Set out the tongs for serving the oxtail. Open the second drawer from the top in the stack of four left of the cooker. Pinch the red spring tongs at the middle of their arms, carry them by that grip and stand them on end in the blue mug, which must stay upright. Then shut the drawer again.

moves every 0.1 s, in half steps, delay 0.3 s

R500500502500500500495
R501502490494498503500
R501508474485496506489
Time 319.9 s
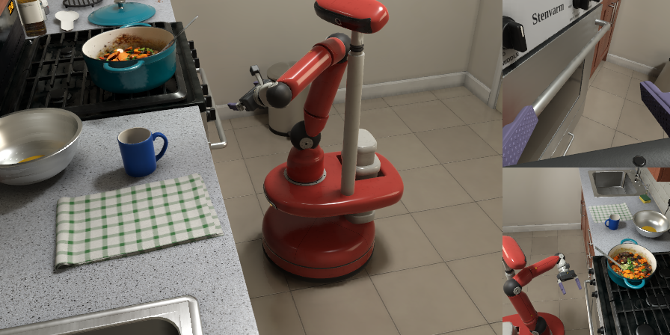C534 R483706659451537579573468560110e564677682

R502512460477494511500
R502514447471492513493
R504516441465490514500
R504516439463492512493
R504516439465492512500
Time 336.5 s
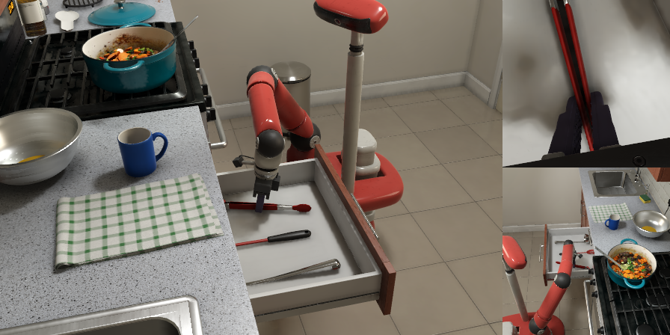C534 R494754566483599502513501599012e500690653

R502462502e497464494
R500478502e497478494
hold
hold
hold
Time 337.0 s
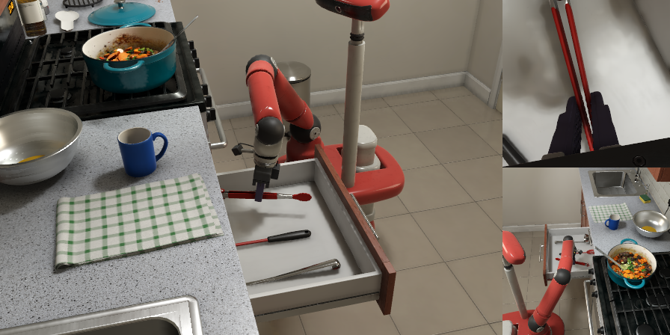C534 R494744566483599501513501599012e499680653

hold
R506472503495496509500
R512444503490492517500
R516422502484488524500
R512412501483486526500
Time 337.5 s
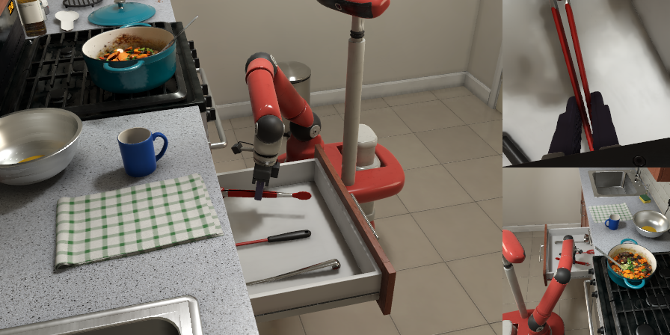C534 R494742566481598500511502599012e501678654

R512406501483486528500
R510404499483486530500
R508402499483486532500
R504400500483488532500
R500400498483488532500
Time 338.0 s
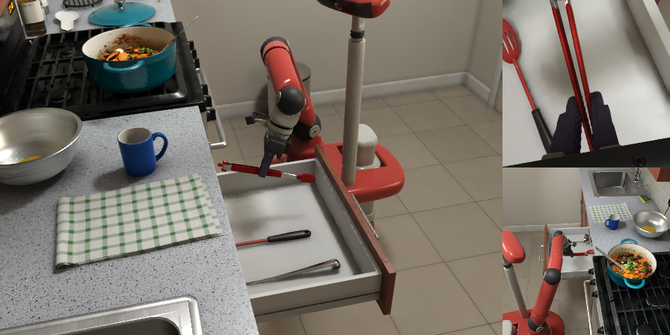C534 R497718566458589482496518598012e515669664

R498400496485488532500
R494398497486488534500
R489398495486488534500
R485398496486488534500
R483400494486490534500
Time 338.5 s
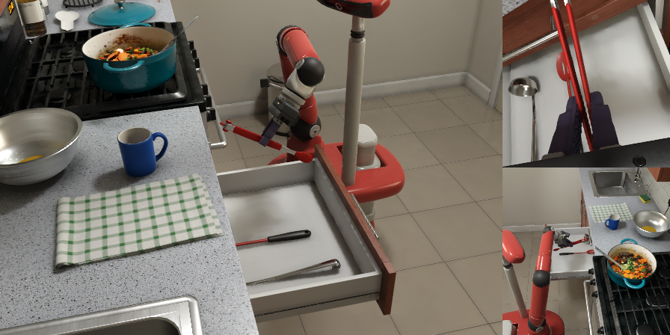C534 R497691565437569464477528593012e527664672

R479400492486490534500
R475400489486490534500
R468402487488492536500
R466406486488492536500
R460410484486492536500
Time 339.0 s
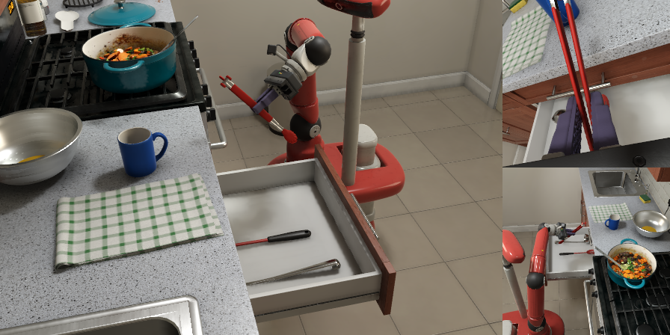C534 R492664562424541450459530586012e532663676

R454412483486494536500
R449416477488494536500
R445422474488494536500e459508476
R441432474488496536500
R441440476488498534500
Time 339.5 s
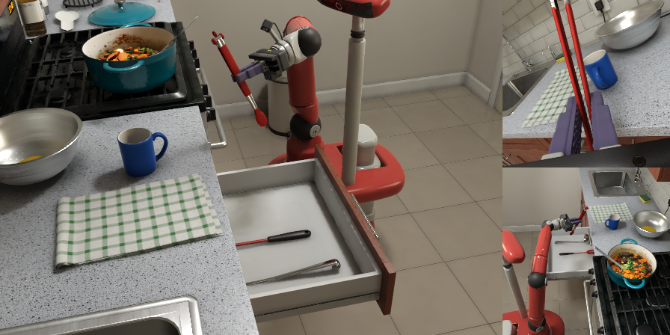C534 R482642557419511442446524580012e530664675

R447450474489498529500
R449460475489498527500
R449466475489498527500
R451470475491498525500
R451476473491498525500
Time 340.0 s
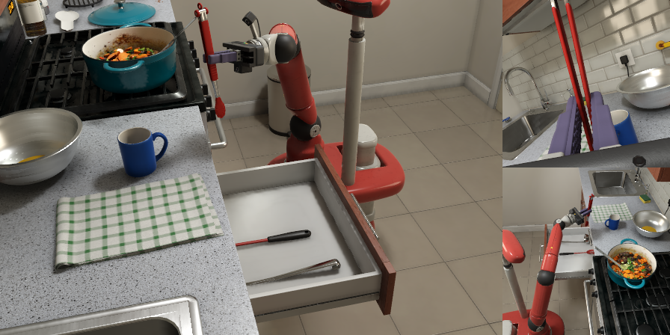C534 R466626549422481440438515577012e519667667

R449478473491500525500
R447482472491500525500
R446484468491500525500
R446490466490500521500
R448496465494500515500
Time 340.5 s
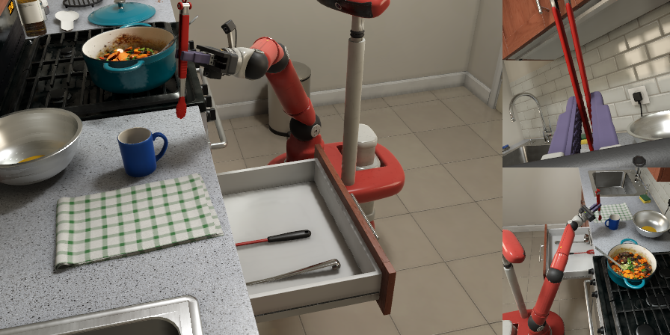C534 R450619540431456443434505575012e507675655

R455496471495500513500
R465498478495502509500
R483498488496502504500
hold
hold
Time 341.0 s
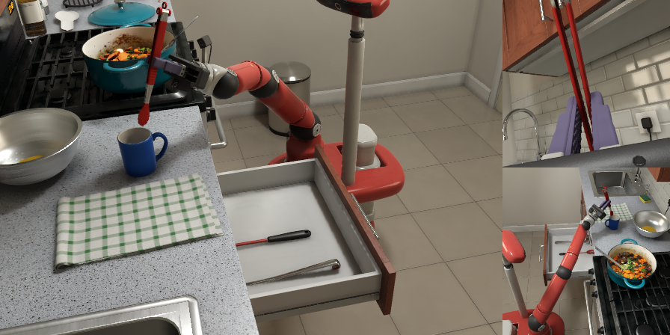C534 R437618531437445445434501575012e500686641

hold
hold
hold
R503498506
R503500506
hold
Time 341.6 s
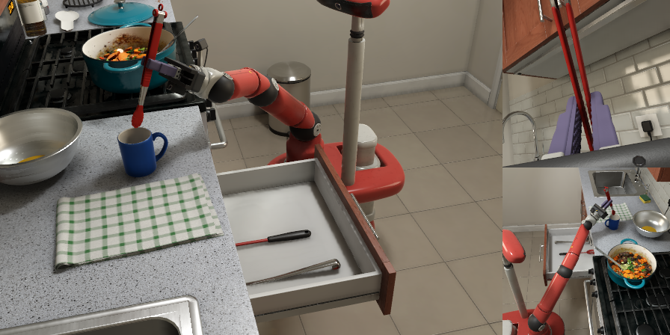C534 R436618530437444446434501576012e500690635

hold
hold
R492516497506498495500
R481534490511498489500
R476546486515500486500
R476550484514500484500
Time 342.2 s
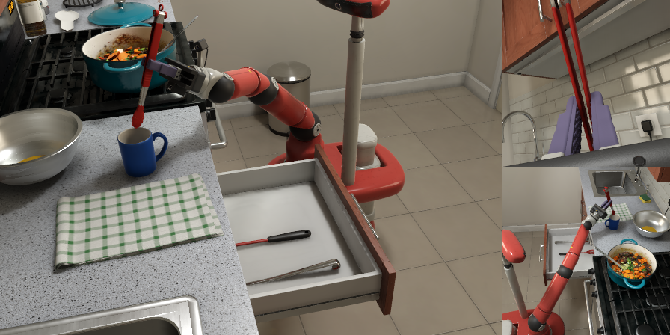C534 R436619530437444446434501576012e499690636

R476552484512500485500
R478552484513500487500
R483548488513500487500
R487542491509500489500
R491530495507500491500
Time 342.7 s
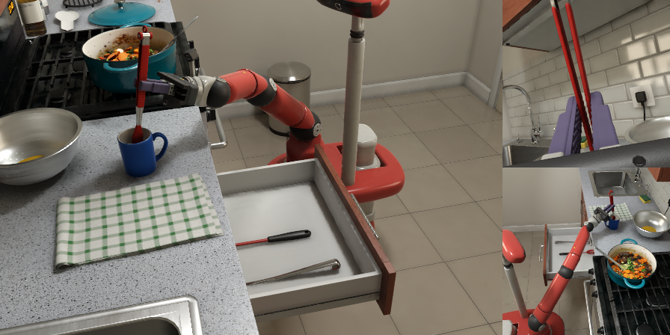C534 R429633525431460439434500575012e497691636

R494520497505500493500
R500508500
hold
hold
hold
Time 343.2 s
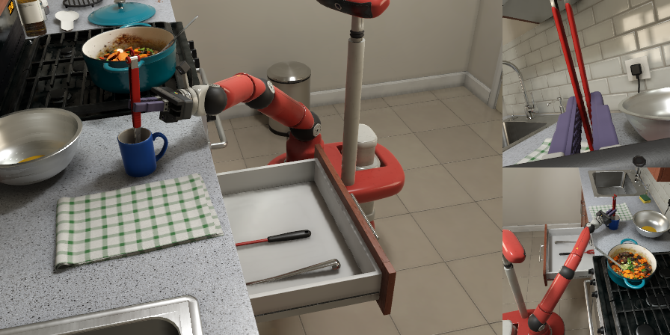C534 R425642522428471436434500575012e496692635

hold
hold
hold
R502496504
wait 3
R502498504500500500540
R502498504500500500540
R502498504500500500540
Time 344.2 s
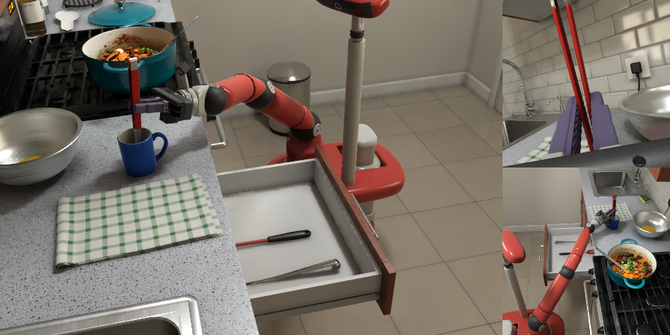C534 R425642522428471437434500575012e496692635

R502498504500500500526
R502498502
hold
hold
hold
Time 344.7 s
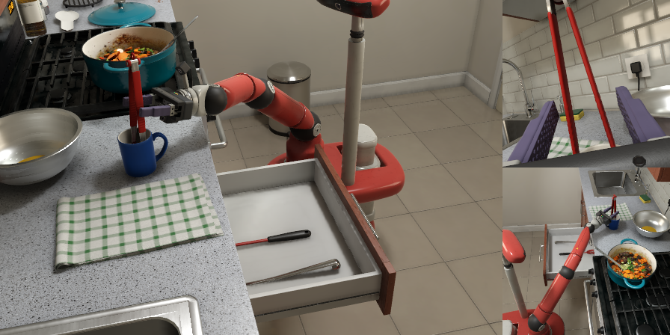C534 R425642522428472436434500575062e496692635

R518492518e496484523
R534486533
R543480542
R542486538
R542492534498500498500
